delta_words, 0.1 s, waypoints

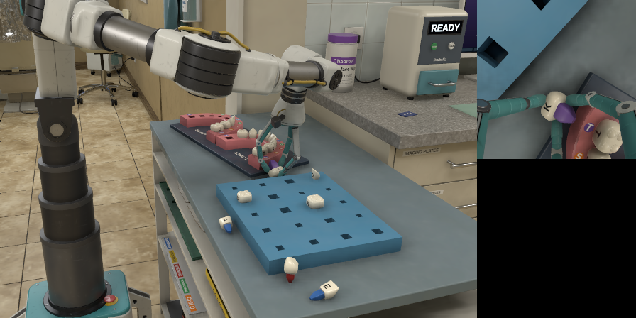R 107 506 1199, -14 98 15, -52 -20 83, 29, tips 0 -21 199, 17 11 199, -18 11 199. Base. Camera 527, 1 37 93, 100 -2 0

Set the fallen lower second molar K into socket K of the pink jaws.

R down 1 close 14t500513496i484490494m517490494 B500499500
